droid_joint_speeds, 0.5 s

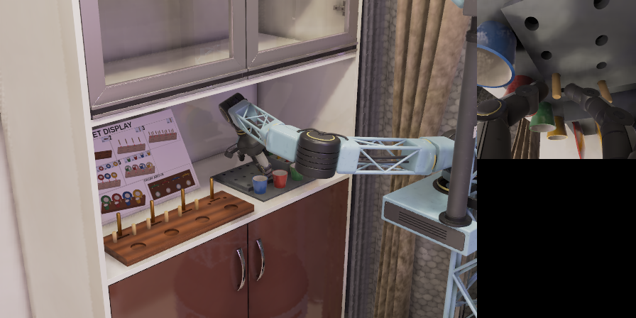R joints -75 81 -90 89 56 88 3, 667 278 56, -6 -42 -90, 96 -27 6, 20, tips 0 -23 176, 30 124 157, 0 21 178, -30 124 157. Torso joints 464. Camera -949 1700 970, 72 -58 -37, -63 -77 -1

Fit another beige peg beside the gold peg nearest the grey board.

[0.00, 0.00, 0.00, 0.00, 0.00, 0.00, 0.00, 0.97, 0.000, 0.017, 0.000, 0.000, 0.000, 0.000, 0.000, -0.018, 0.000, 0.000, 0.000, 0.000, 0.000]
